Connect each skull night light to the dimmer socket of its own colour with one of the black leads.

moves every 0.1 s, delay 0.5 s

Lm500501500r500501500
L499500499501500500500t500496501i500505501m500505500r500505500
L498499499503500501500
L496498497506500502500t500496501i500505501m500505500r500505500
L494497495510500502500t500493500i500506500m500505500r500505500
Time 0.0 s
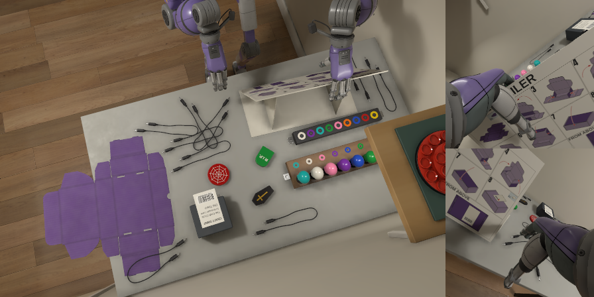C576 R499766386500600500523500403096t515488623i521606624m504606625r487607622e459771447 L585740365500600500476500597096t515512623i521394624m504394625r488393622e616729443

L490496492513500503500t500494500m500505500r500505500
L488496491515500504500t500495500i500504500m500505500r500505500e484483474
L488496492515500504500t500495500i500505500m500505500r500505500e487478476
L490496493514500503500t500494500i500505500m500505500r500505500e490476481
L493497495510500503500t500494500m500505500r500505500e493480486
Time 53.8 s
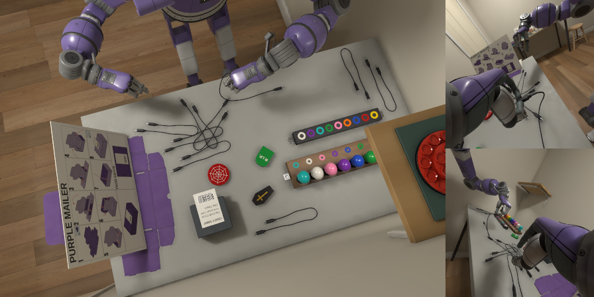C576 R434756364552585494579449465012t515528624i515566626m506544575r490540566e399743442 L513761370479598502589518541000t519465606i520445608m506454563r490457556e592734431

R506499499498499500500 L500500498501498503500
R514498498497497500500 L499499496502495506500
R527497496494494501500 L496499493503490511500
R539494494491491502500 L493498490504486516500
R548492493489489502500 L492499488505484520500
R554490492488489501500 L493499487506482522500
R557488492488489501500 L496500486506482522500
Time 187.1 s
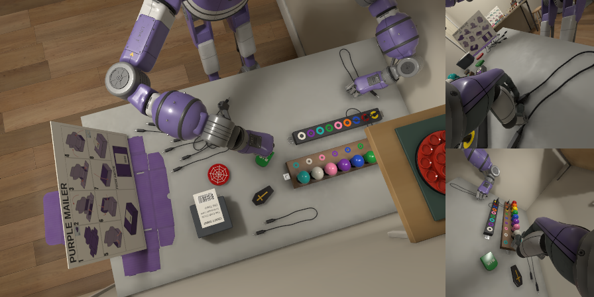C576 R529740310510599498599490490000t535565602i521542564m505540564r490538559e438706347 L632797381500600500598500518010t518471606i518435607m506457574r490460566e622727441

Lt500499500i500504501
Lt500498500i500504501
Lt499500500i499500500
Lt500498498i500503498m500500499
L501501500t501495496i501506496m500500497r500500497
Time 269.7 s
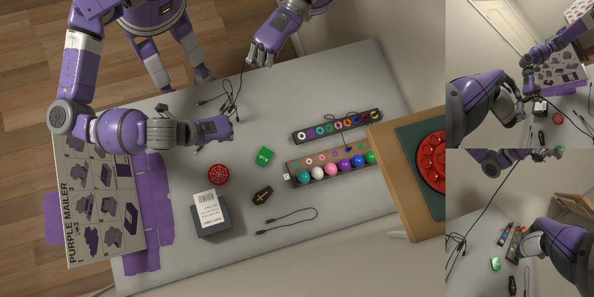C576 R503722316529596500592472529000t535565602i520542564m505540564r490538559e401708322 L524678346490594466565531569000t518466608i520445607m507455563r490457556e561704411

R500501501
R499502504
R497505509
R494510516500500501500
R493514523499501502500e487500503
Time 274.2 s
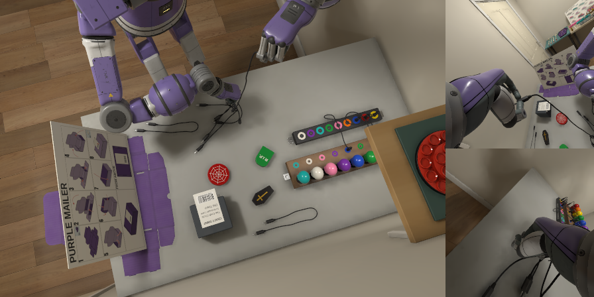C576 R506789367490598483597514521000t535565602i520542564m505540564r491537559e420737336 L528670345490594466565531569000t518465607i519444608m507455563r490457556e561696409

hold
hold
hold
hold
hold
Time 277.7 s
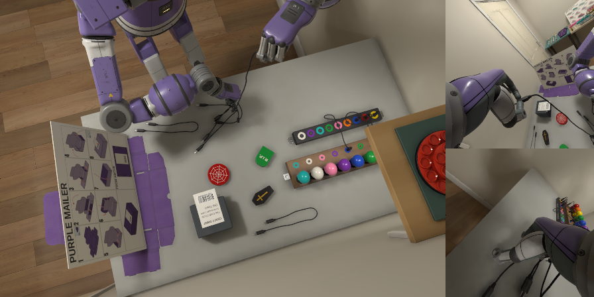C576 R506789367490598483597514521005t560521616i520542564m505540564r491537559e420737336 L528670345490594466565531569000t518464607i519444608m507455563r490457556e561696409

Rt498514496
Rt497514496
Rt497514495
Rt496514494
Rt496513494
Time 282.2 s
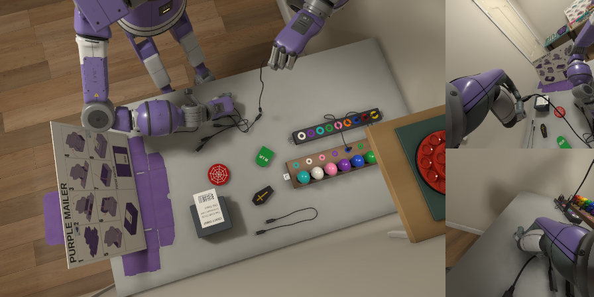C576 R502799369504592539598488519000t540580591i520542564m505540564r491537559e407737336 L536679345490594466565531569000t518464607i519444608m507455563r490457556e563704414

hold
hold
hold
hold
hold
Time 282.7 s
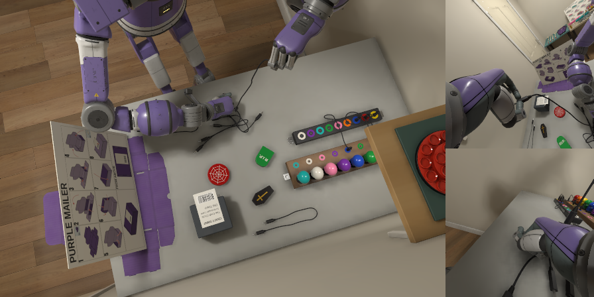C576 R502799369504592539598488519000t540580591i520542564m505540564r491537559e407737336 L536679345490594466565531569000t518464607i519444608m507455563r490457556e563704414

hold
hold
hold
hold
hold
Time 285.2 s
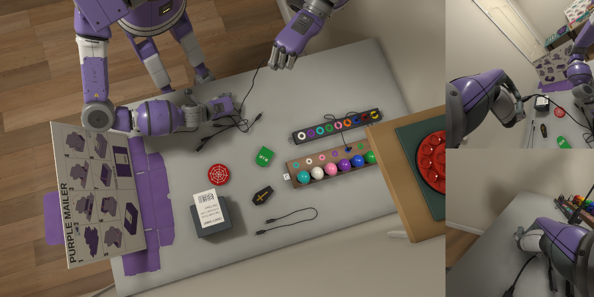C576 R502799369504592539598488519000t540580591i520542564m505540564r491537559e407737336 L536679345490594466565531569000t518464607i519444608m507455563r490457556e563704414

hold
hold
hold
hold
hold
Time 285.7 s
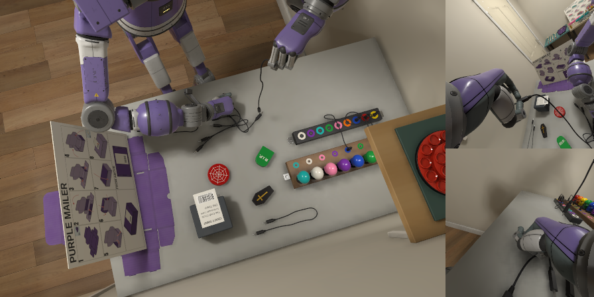C576 R502799369504592539598488519000t540580591i520542564m505540564r491537559e407737336 L536679345490594466565531569000t518464607i519444608m507455563r490457556e563704414

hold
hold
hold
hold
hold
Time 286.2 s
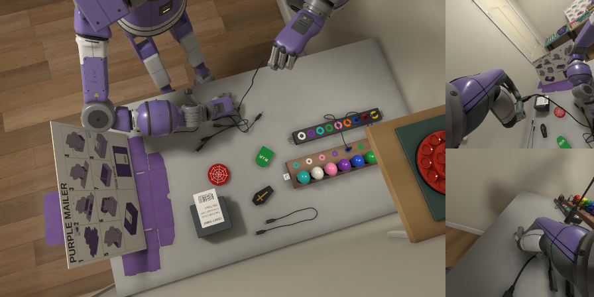C576 R502799369504592539598488519000t540580591i520542564m505540564r491537559e407737336 L536679345490594466565531569000t518464607i519444608m507455563r490457556e563704414

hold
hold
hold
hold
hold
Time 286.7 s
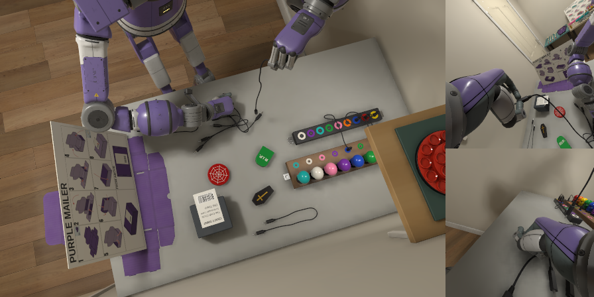C576 R502799369504592539598488519000t540580591i520542564m505540564r491537559e407737336 L536679345490594466565531569000t518464607i519444608m507455563r490457556e563704414

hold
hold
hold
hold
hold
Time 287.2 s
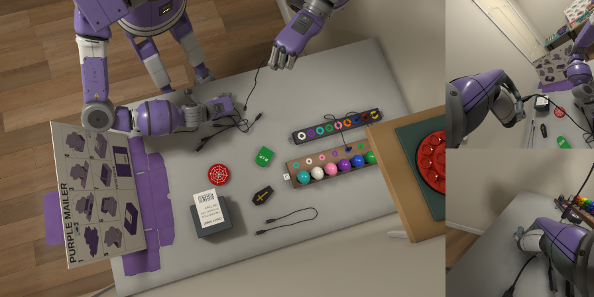C576 R502799369504592539598488519000t540580591i520542564m505540564r491537559e407737336 L536679345490594466565531569000t518464607i519444608m507455563r490457556e563704414

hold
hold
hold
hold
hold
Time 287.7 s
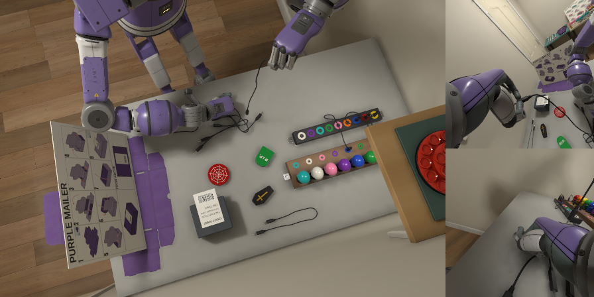C576 R502799369504592539598488519000t540580591i520542564m505540564r491537559e407737336 L536679345490594466565531569000t518464607i519444608m507455563r490457556e563704414

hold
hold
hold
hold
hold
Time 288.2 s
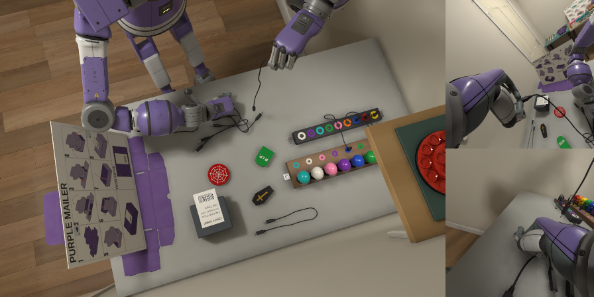C576 R502799369504592539598488519000t540580591i520542564m505540564r491537559e407737336 L536679345490594466565531569000t518464607i519444608m507455563r490457556e563704414

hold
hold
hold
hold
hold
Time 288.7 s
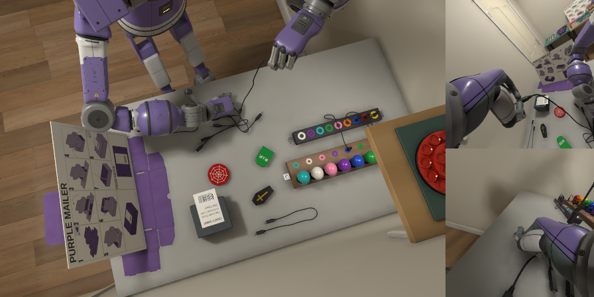C576 R502799369504592539598488519000t540580591i520542564m505540564r491537559e407737336 L536679345490594466565531569000t518464607i519444608m507455563r490457556e563704414

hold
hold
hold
Lt501491496i502510493
hold
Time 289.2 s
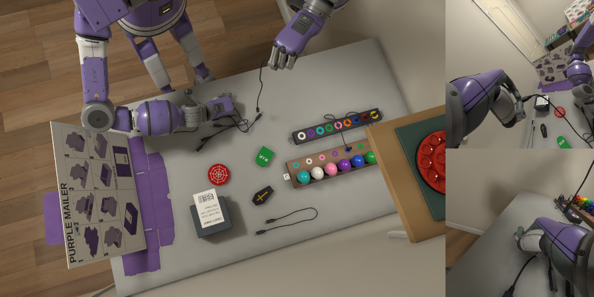C576 R502799369504592539598488519000t540580591i520542564m505540564r491537559e407737336 L536679345490594466565531569000t518464607i519444608m507455563r490457556e563704414

hold
hold
hold
hold
hold
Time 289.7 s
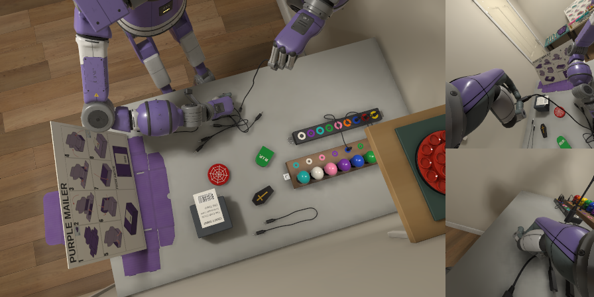C576 R502799369504592539598488519000t540580591i520542564m505540564r491537559e407737336 L536679345490594466565531569000t518464607i519444608m507455563r490457556e563704414

hold
hold
hold
hold
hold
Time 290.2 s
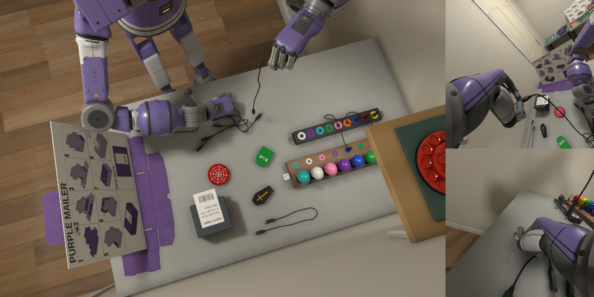C576 R502799369504592539598488519000t540580591i520542564m505540564r491537559e407737336 L536679345490594466565531569000t518464607i519444608m507455563r490457556e563704414

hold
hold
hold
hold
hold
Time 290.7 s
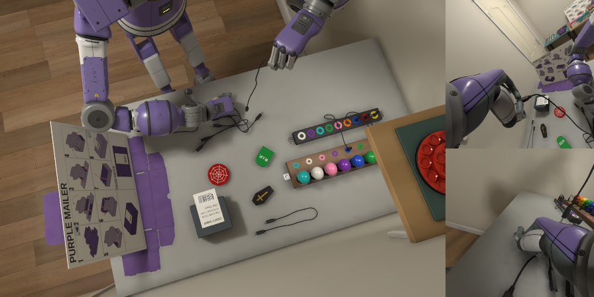C576 R502799369504592539598488519000t540580591i520542564m505540564r491537559e407737336 L536679345490594466565531569000t518464607i519444608m507455563r490457556e563704414

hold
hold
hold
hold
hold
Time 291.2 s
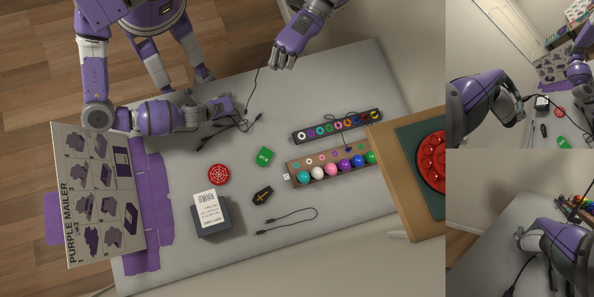C576 R502799369504592539598488519000t540580591i520542564m505540564r491537559e407737336 L536679345490594466565531569000t518464607i519444608m507455563r490457556e563704414

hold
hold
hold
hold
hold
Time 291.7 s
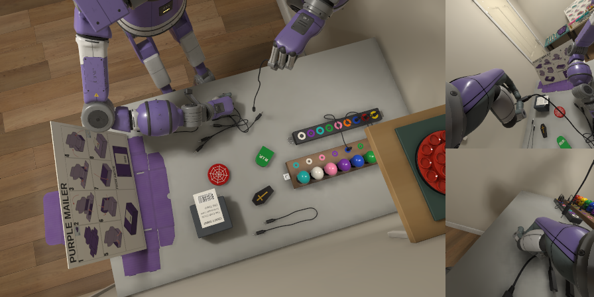C576 R502799369504592539598488519000t540580591i520542564m505540564r491537559e407737336 L536679345490594466565531569000t518464607i519444608m507455563r490457556e563704414

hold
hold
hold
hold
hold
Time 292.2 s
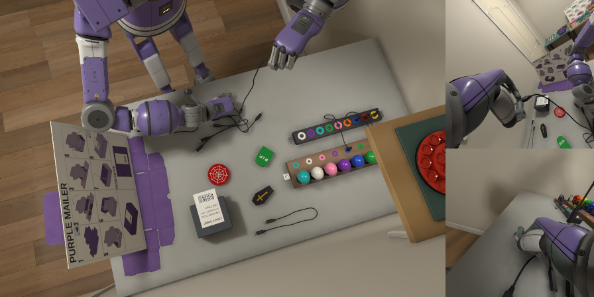C576 R502799369504592539598488519000t540580591i520542564m505540564r491537559e407737336 L536679345490594466565531569000t518464607i519444608m507455563r490457556e563704414

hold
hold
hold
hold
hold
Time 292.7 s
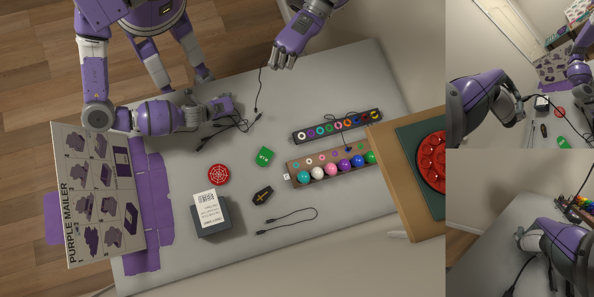C576 R502799369504592539598488519000t540580591i520542564m505540564r491537559e407737336 L536679345490594466565531569000t518464607i519444608m507455563r490457556e563704414

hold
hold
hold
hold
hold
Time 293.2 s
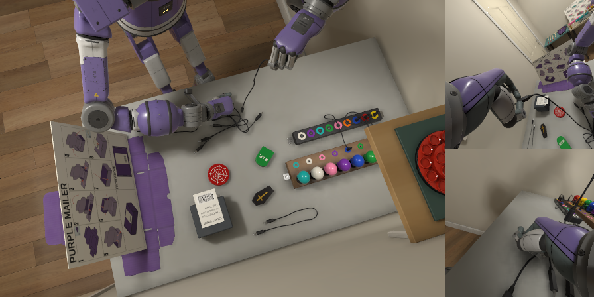C576 R502799369504592539598488519000t540580591i520542564m505540564r491537559e407737336 L536679345490594466565531569000t518464607i519444608m507455563r490457556e563704414

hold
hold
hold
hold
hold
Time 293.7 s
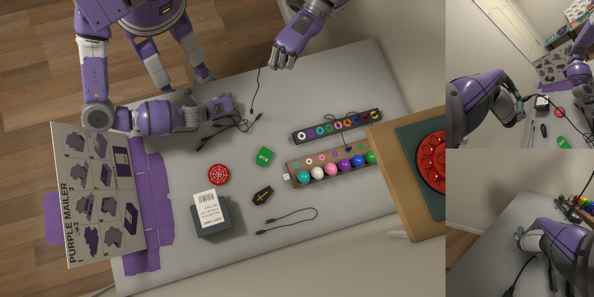C576 R502799369504592539598488519000t540580591i520542564m505540564r491537559e407737336 L536679345490594466565531569000t518464607i519444608m507455563r490457556e563704414

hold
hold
R500496500 L502500501
R500490500 L504501502500499500500
R500480499 L510502504500498500500
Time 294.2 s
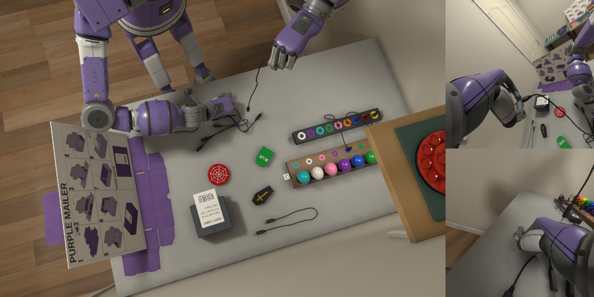C576 R502799369504592539598488519000t540580591i520542564m505540564r491537559e407737336 L536679345490594466565531569000t518464607i519444608m507455563r490457556e563704414

R500473499 L517503506500497499500
R500469497501500501500 L527504510500496499500
R500469495 L534506513500494499500
R501474494500501501500 L537506514500493498500
R501480492500501501500 L538507514501494498500
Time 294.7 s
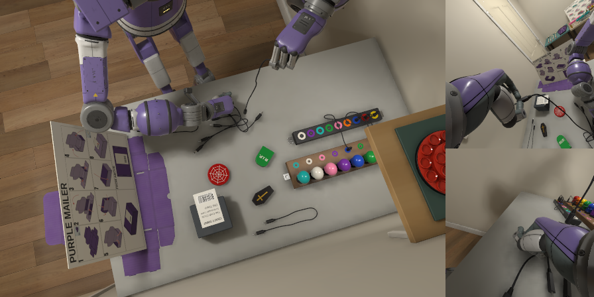C576 R502794369504592539598488519000t540580591i520542564m505540564r491537559e406735335 L538680346491594466564531570000t518464607i519444608m507455563r490457556e563704415

R501485490501501501500 L538506514501494498500
R501488490 L538506514500494499500
R501490489501501501500 L539506515500493498500
R500491489 L538506514500493498500
R500492489 L537506514500493498500
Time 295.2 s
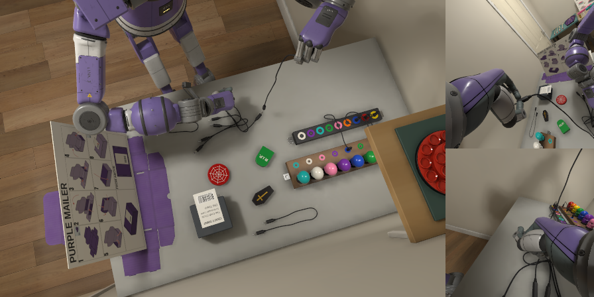C576 R503780366503592539598490518000t540580591i520542564m505540564r491537559e405730331 L555683353497594466557530576000t518464607i519444608m507455563r490457556e567705425

R501492488500501501500 L538506514500494499500
R501491488e502491495 L537506514501494499500
R501490488501501501500 L537506514501494498500
R500490490501501501500 L533506512500494498500
R500491492 L527505510500495498500
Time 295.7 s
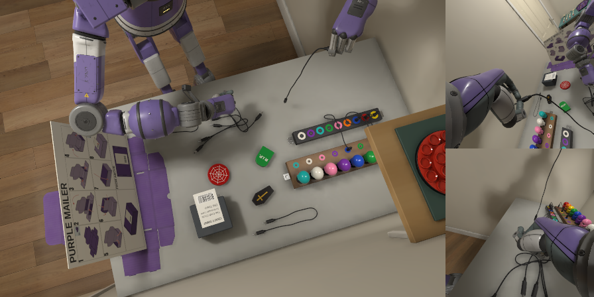C576 R503774361502591540598490516000t540580591i520542564m505540564r491537559e405727329 L576686360503594466549528583000t518464607i519444608m507455563r490457556e570705435

R500493495500500501500 L519503507500496499500
R500495497 L512501504
L505501502
L501500501500499499500
R500500500 L500500500
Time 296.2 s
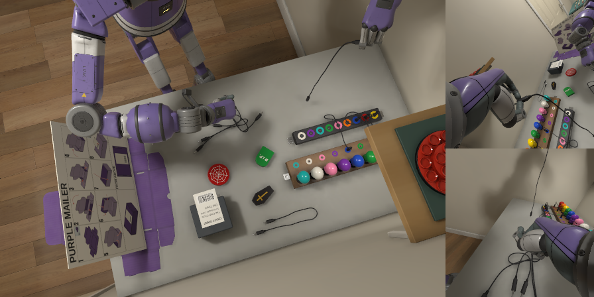C576 R503769355501591541599492514000t540580591i520542564m505540564r491537559e405723327 L594689367509594467541527587000t518464607i519444608m507455563r490457556e572703440

hold
hold
hold
hold
hold
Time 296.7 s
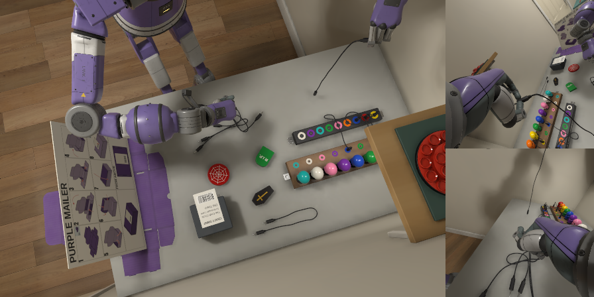C576 R503768354501591541599493515000t540580591i520542564m505540564r491537559e405722327 L598690368511594467538527588000t518464607i519444608m507455563r490457556e572703442

hold
hold
hold
hold
hold
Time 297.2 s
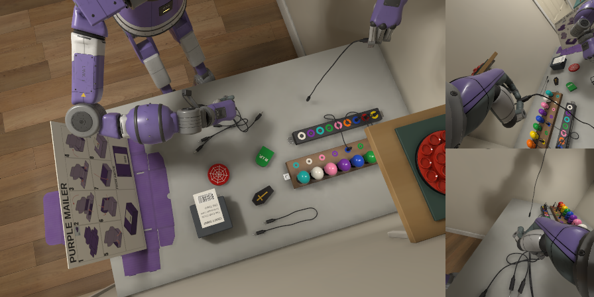C576 R503768354501591541599493515000t540580591i520542564m505540564r491537559e405722327 L598690368511594467538527588000t518464607i519444608m507455563r490457556e572703442

hold
hold
hold
hold
hold
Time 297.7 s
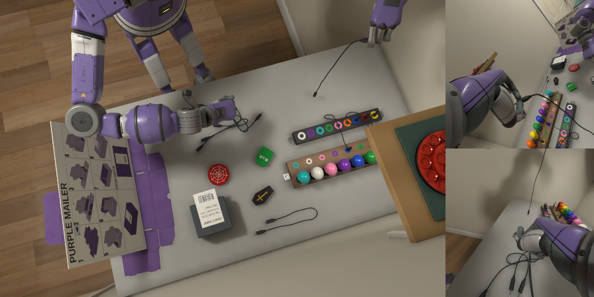C576 R503768354501591541599493515000t540580591i520542564m505540564r491537559e405722327 L598690368511594467538527588000t518464607i519444608m507455563r490457556e572703442

hold
hold
hold
hold
L499500500
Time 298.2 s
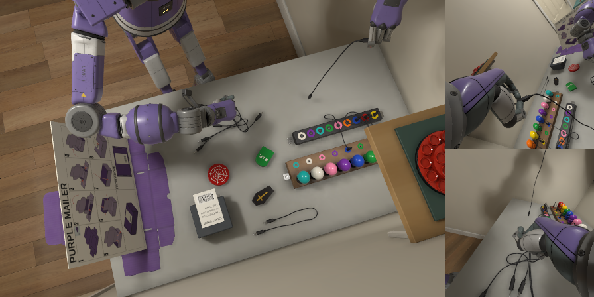C576 R503768354501591541599493515000t540580591i520542564m505540564r491537559e405722327 L598690368511594467538527588000t518464607i519444608m507455563r490457556e572703442

R500500499 L497503499
R499500498 L493507498
R498501496501499500500 L486515496501500500500
R497501494501498500500 L480521495
R496501493501497499500 L474527493502501500500
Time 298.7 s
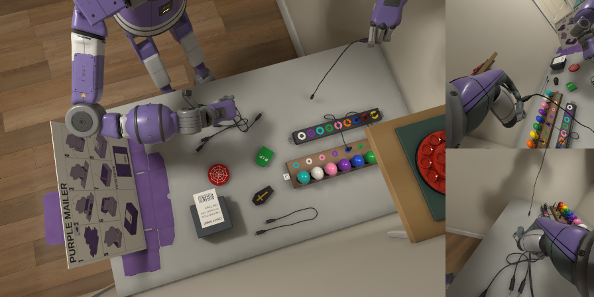C576 R503768354501591541599493515000t540580591i520542564m505540564r491537559e405722327 L598690368511594467538527588000t518464607i519444608m507455563r490457556e572703442

R496500491501497499500 L471530492
R495501491501497499500 L469531491502500500500
R495501491501498500500 L470531492e490525505
R496501491502498500500 L470532492502500500500e489525504
R496501491502497500500 L470532492
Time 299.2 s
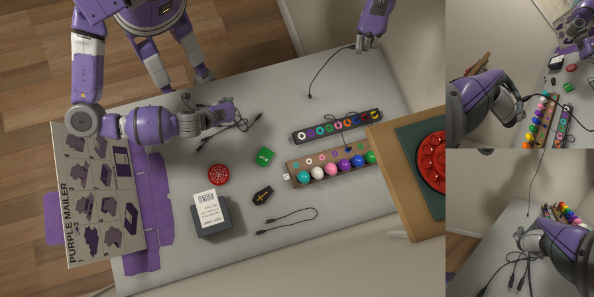C576 R502768352500591542598492517000t540580591i520542564m505540564r491537559e405722327 L589699366511594469539525589000t518464607i519444608m507455563r490457556e570711444

R495502492501497499500 L470532492502501499500
R495502491501497499500 L469532492
R495501491501497500500 L469531492501500500500
R496501491501497500500 L469532492501500500500
R496501491501498500500 L470532492502500500500
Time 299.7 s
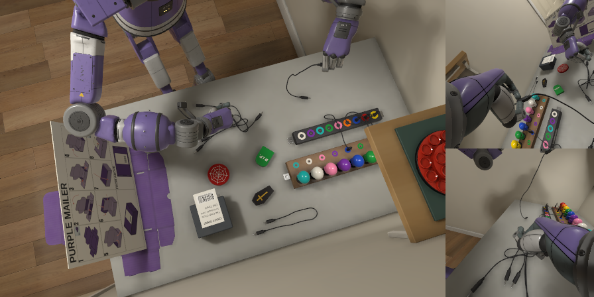C576 R499769347499589545597491522000t540580591i520542564m505540564r491537559e404722327 L573715362512595471539522590000t518464607i519444608m507455563r490457556e565724447

R495501492502498500500 L470531492502500500500
R495502491501497499500 L469532492
R496502491501497499500 L469532491501500499500
R496501492501497500500 L470531492502500499500
R496501492501497500500 L470530492
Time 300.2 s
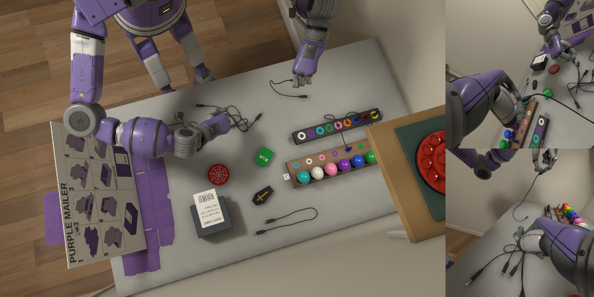C576 R497769343497589546596489526000t540580591i520542564m505540564r491537559e404723328 L557732358513596474539519590000t518464607i519444608m507455563r490457556e559734449

R496501492501497500500 L474528493501500500500e482517496
R496501493501498500500 L478524494501500499500
R497501495501499500500 L484516496
R499500497 L490510498
R500500499500499500500 L496504499
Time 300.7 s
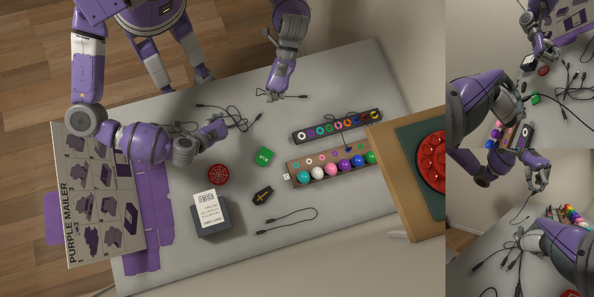C576 R494770338496588548594488531000t540580591i520542564m505540564r491537559e405723328 L541749353514596477539516591000t518464607i519444608m507455563r490457556e551743449

hold
hold
L500500500
hold
hold
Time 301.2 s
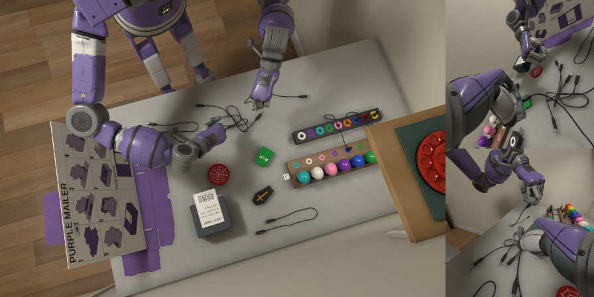C576 R493770336495587549593487533000t540580591i520542564m505540564r491537559e406723327 L533757352515596478539515591000t518464607i519444608m507455563r490457556e545748448

L500500500501500500500
hold
L500500500
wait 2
Rt499501497
Rt500496506i500494512
Rt500472526i501500540m500500503r500501501
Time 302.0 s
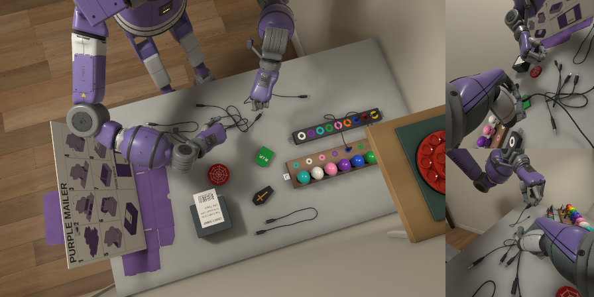C576 R493770336494587549593487533000t540580590i520542564m505540564r491537559e406723327 L533757351515597479539514591000t518464607i519444608m507455563r490457556e545748447

Rt489438536i499529560m501502507r500501503
Rt479424525i498563551m501501507r500502506
Rt477436509i494561521m501501504r500502506
Rt483461497m500502504
Ri498514497
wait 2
Ri500501500
